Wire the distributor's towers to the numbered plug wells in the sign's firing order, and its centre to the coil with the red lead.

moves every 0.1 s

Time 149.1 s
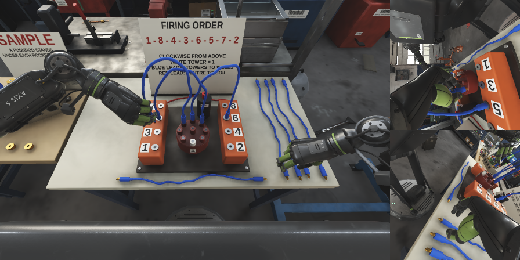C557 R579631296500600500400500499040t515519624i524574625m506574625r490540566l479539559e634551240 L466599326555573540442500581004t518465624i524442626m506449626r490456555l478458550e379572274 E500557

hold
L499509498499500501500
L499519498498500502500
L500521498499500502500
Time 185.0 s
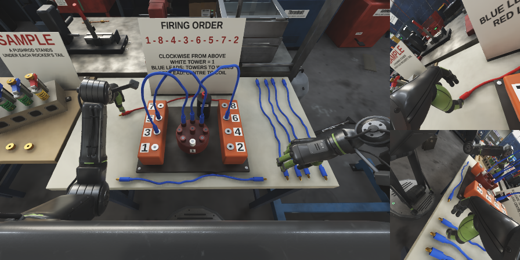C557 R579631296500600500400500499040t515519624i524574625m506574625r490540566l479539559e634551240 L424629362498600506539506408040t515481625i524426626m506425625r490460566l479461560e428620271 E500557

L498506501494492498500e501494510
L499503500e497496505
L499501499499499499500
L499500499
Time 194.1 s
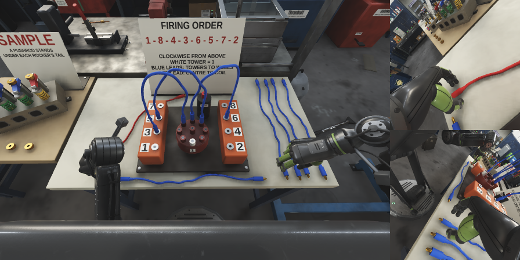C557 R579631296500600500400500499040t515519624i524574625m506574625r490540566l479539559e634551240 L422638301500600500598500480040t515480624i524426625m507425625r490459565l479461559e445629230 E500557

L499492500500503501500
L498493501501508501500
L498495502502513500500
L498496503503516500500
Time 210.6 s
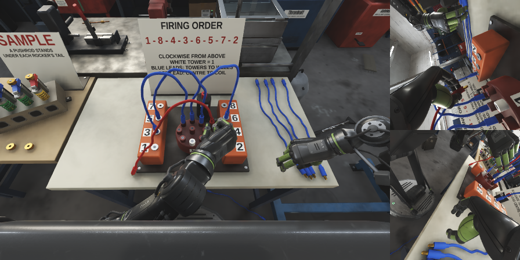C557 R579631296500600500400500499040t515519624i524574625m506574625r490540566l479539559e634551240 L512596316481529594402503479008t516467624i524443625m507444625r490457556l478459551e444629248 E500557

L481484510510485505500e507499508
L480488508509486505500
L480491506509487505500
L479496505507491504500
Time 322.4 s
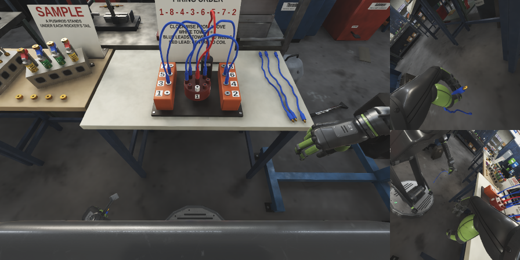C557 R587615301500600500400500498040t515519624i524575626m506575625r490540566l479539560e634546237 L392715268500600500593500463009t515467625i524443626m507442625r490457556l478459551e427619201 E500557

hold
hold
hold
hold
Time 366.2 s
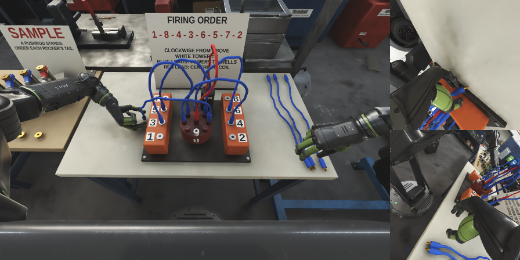C557 R587615300500600500400500498040t515519624i524575626m506575625r490540566l479539560e634545236 L446635350589540522498456590031t515477624i524432625m506430625r490460566l479461560e396566297 E500557

Lt500497500i500505500m500504500
Lt500496500i500505500m500504500
Lt500496500i500505500m500504500
Lt500496500i500505500m500504500
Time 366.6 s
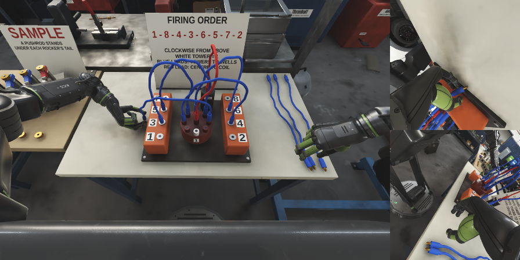C557 R587615300500600500400500498040t515519624i524575626m506575625r490540566l479539560e634545236 L446636350589541522498456590022t515473624i524438626m506434625r490460566l479461560e396566297 E500557

Lt500496500i500506500m500504500
Lt500496500i500506500m500504500
Lt500496500i500506500m500504500
Lt500501500i499501499m500504500
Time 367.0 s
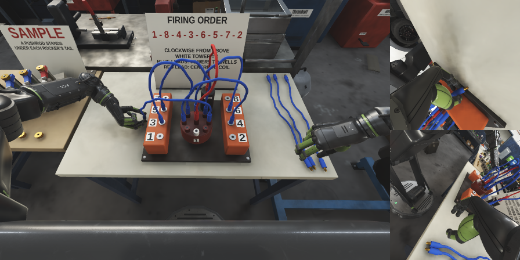C557 R588615300500600500400500498040t515519624i524575626m506575625r490540566l479539560e634545236 L446636350589541522498456590014t515470624i525443626m506439625r490460566l479461560e396566297 E500557

Li499500499m500504500
Lm500504500
Lm500504500
Lm500504500
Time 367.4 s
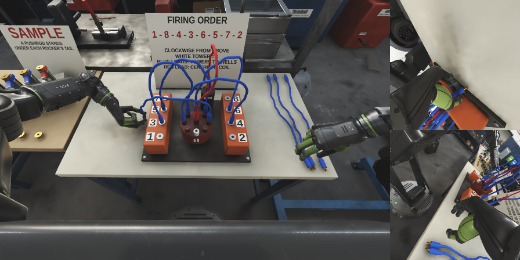C557 R588615300500600500400500498040t515519624i524575626m506575625r490540566l479539560e634545236 L446636350589541522498456590014t515472624i524443625m506444625r490460566l479461560e396566297 E500557

Lm500505500
Lt500497500m500501500
Lt500491498i499503499m500502498r500500499l500500499
Lt500485496i499506498m499504497r500500497l501500497
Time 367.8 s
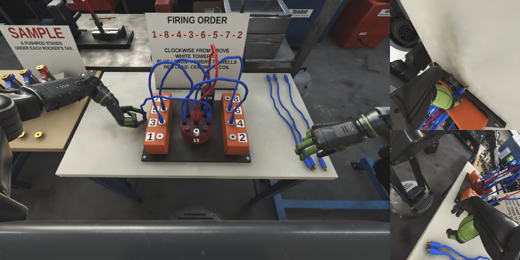C557 R588615300500600500400500498040t515519624i524575626m506575625r490540566l479539560e634545236 L446636350589541522498456590012t516471625i524443625m507445626r490460566l479461560e396566297 E500557

Lt501484495i499507497m499506496
Lt501486496m499507497r500500497l501499497
Lr500500497l501500497
Li499507498r500500497
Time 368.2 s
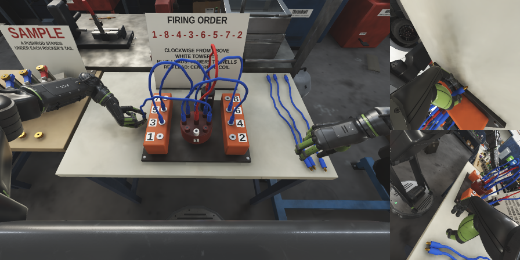C557 R588615300500600500400500498040t515519624i524575626m506575625r490540566l479539560e634545236 L446636350589541522498456590010t515469624i524444625m506445625r490460562l479461556e396566297 E500557

Lt501487497i499506498l500500498
Lt500494499i499503500m500503499r500499500l500499500
Lt500501500i500499500m500499500r500500502l500500501
Lt500502500i500497500m500497500
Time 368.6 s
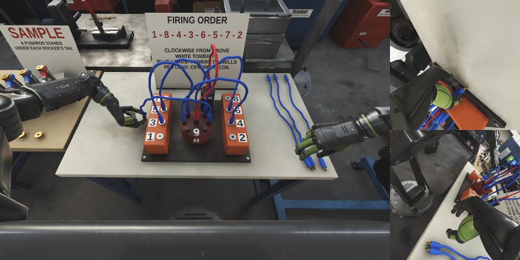C557 R588615300500600500400500498040t515519624i524575626m506575625r490540566l479539560e634545236 L446636350589541522498456590011t515470624i524443626m506445626r491460561l479460555e396566297 E500557

Lt500504499i500495499m500495499l500500501
Lm500496500
Lt500502500i500495500m500493500r500500501l500500501
Lt500499500r500500502l500500502
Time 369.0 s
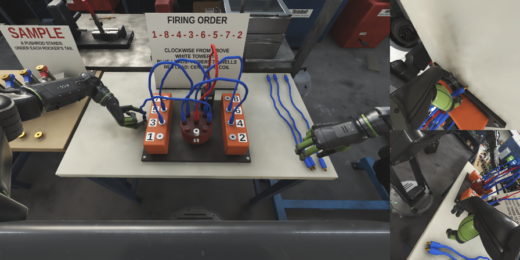C557 R588615300500600500400500498040t515519624i524575626m506575625r490540566l479539560e634545236 L446636350589541522498456590020t515474624i524438625m506439625r491460563l479461556e396566297 E500557

Lt500498501i500497501
Lm500498500r499500502l500500502
L499499498l500500502
Li500499500r500500501
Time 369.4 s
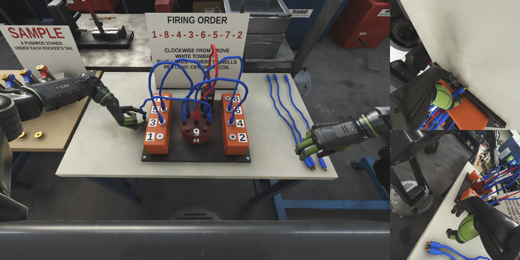C557 R588615300500600500400500498040t515519624i524575626m506575625r490540566l479539560e634545236 L446636350589541522498456590022t515472625i524435626m506435625r490460565l479461559e396566297 E500557

L499498499
hold
hold
Lt500496500i500503500m500502500r500500501
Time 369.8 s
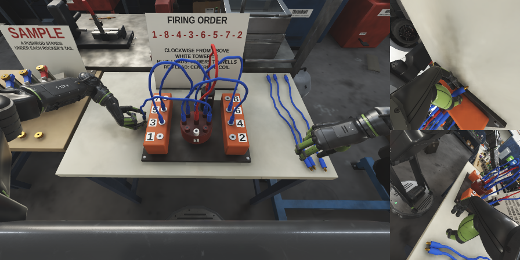C557 R588615300500600500400500498040t515519624i524575626m506575625r490540566l479539560e634545236 L446635350589541522498456590022t515472625i524435625m506435625r490460565l479461559e396566297 E500557

Lt500494500i500505500m500505500
Lt500494500i500505500
Lt500494500i500506500m500505500
Lt500499500i500506500m500505500
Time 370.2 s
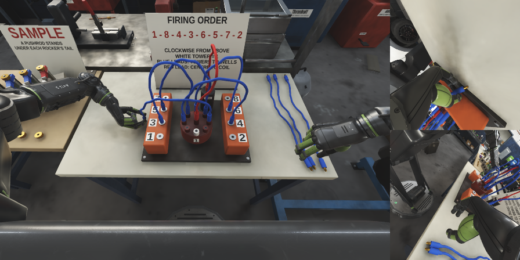C557 R588615300500600500400500498040t515519624i524575626m506575625r490540566l479539560e634545236 L446635350589541522498456590012t515467625i524440626m506439626r490460566l479461560e396566297 E500557

Lt500498499i500502500m500501500
Lt501492497i499502498m500502498r500499499l500500499
Lt501485495i499504498m500503498r500500497l500500497
Lt502483494i498506497m500506497l501500497
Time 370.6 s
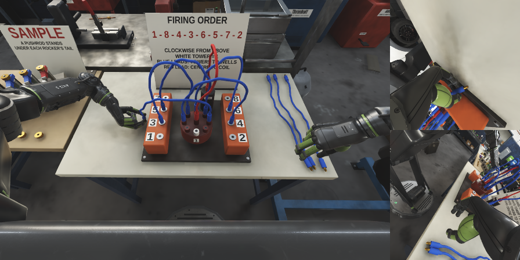C557 R588615300500600500400500498040t515519624i524575626m506575625r490540566l479539560e634545236 L446635350589541522498456590011t515466624i524440625m506440625r490460565l478461559e396566297 E500557

Lt502485495i499507498r500500497
Lm500507497r500500497l501499498
Ll501500498
Lr500500497l500500498
Lt502485495i498508497r500500497l500500498
L499492500499498499500t503472488i497515494m499514493
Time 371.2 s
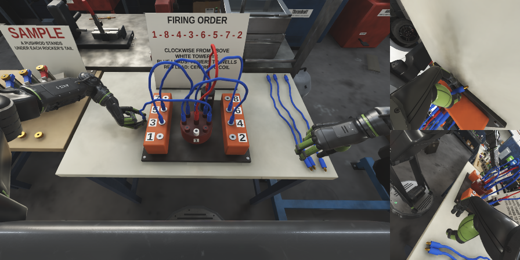C557 R588615300500600500400500498040t515519624i524575626m506575625r490540566l479539560e634545236 L446635350589541522498456590010t515465624i524441625m507440625r491460560l479460554e396566297 E500557

L500481501497497497500t506458476i496522489m498521488r499499498l500499498
L501472504495495495500t507455473i495524488m498523487
L501468507492494493500r499499498l500499498
L505466510491493491500i500525488m499520489r500499498e505494506
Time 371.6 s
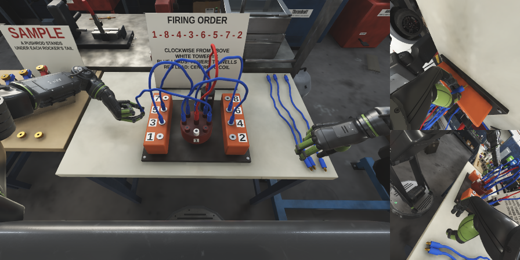C557 R588615300500600500400500498040t515519624i524575626m506575625r490540566l479539560e634545237 L446625352590537525489464593008t516464624i523441625m506442624r490459558l479459552e395563296 E500557

L510467512491493490500i496523489l500499499
L514467513491492491500t506455472r500499499
L519467513492492491500
L523468511492493491500
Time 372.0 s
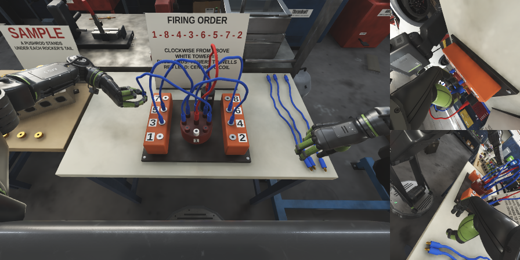C557 R588615300500600500400500498040t515519624i524575626m506575625r490540566l479539560e634545236 L451612358591529531475477594008t515464624i523441625m504442624r490458556l478458551e397561298 E500557

L525469509492494491500i497524489r500498499
L524471507493493492500
L522476504493493493500
L518485502494494494500
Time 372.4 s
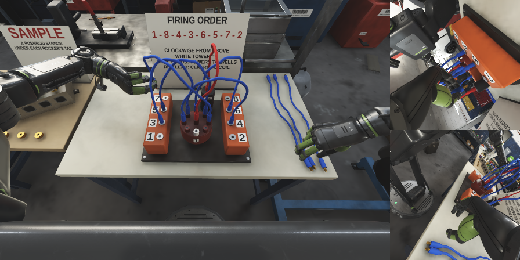C557 R587615300500600500400500498040t515519624i524575626m506575625r490540566l479539560e634545236 L462599362590522537464492593008t514464624i521440625m504442624r490457556l478458551e397560299 E500557

L515496502495495495500
L510501501497497497500t507457473i498525487
hold
hold
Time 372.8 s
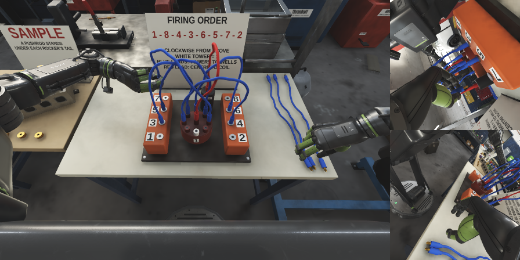C557 R587615300500600500400500498040t515519624i524575626m506575625r490540566l479539560e634545236 L468598363589520541458500591008t514464624i524442625m504441624r490457556l478458551e398561299 E500557

Lt506456473i495523489m501521488
Li494521490
hold
hold
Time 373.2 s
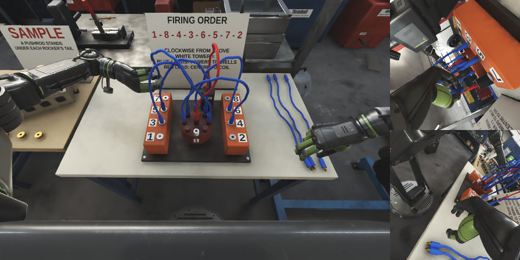C557 R587615300500600500400500498040t515519624i524575626m506575625r490540566l479539560e634545236 L468598363589519541458500591007t514464624i526443624m505441625r490457556l478458551e398561299 E500557

hold
hold
Lt508460478i493517493m500521489l500500499
Lt507466483i494513494m500517491
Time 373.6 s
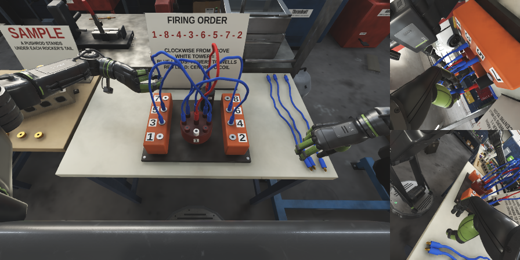C557 R587615300500600500400500498040t515519624i524575626m506575625r490540566l479539560e634545236 L468598363589519541458500591007t513464624i527444624m505440625r490457556l478458551e398561299 E500557

Lt507467484
Li496515493
hold
hold
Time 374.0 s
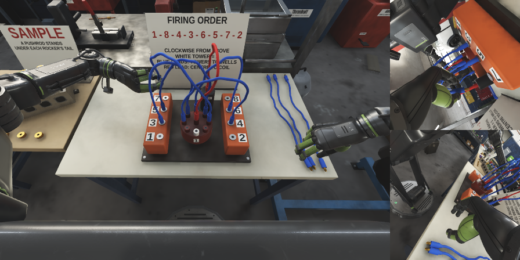C557 R587615300500600500400500498040t515519624i524575626m506575625r490540566l479539560e634545236 L468598363589519541458500591008t514464624i525443625m507440625r490457556l478458550e398561299 E500557

hold
hold
L501500500494500500500
L502502502487500501500
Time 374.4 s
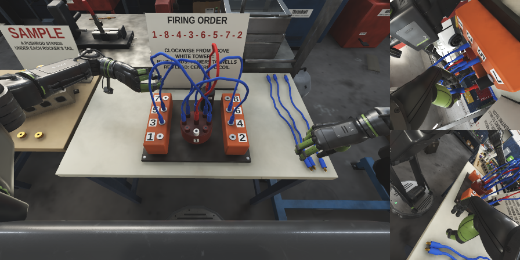C557 R588615300500600500400500498040t515519624i524575626m506575625r490540566l479539560e634545236 L468598364589522539458506591008t514464624i525443625m508440625r490457556l478458550e399561300 E500557

L503503502485500501500
L502503502487500501500t507467484
L501501501492500500500
hold
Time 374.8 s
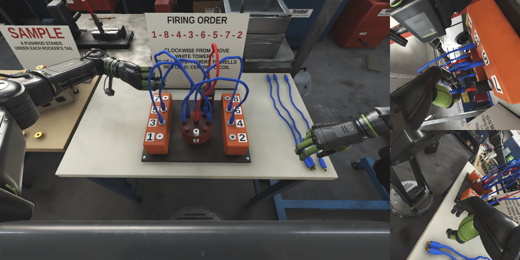C557 R587615300500600500400500498040t515519624i524575626m506575625r490540566l479539560e634545236 L469600364589529535458519589008t514464624i526443625m508440625r490457556l478458550e403563303 E500557

hold
L498499498
hold
hold
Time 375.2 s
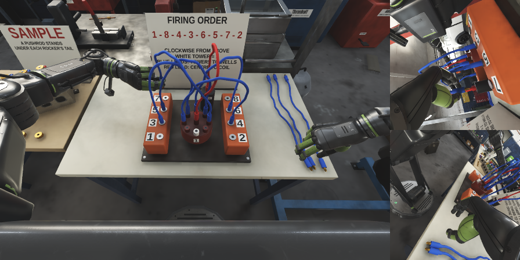C557 R587615300500600500400500498040t515519624i524575626m506575625r490540566l479539560e634545236 L469600364589529535458520589008t514464624i526443625m508440625r490457556l478458550e403563303 E500557

Lt508467484i495516493
hold
L500501499
L499510499
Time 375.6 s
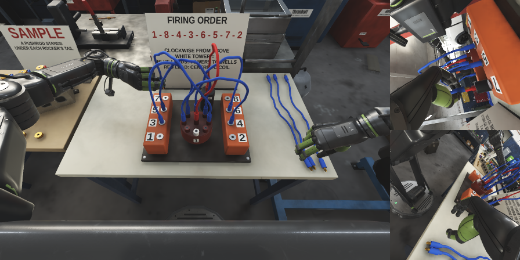C557 R587615300500600500400500498040t515519624i524575626m506575625r490540566l479539560e634545236 L469600364589529535458520589008t516464624i525442625m507440624r490457556l478458550e403563303 E500557

L499520499500500501500e509506503
L500522499e510509503
L500518499t506465483i496518492e509511502
L499511498
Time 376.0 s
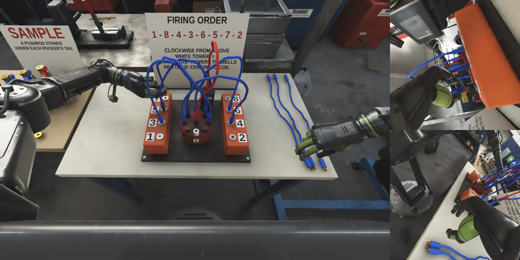C557 R587615300500600500400500498040t515519624i524575626m506575625r490540566l479539560e634545236 L469610364589530535458519589008t516465624i525442625m507441624r490457556l478458550e407567304 E500557

Lt506464482i495519492m498518491
L499499499t506463480
Lt504461479
Li497520491
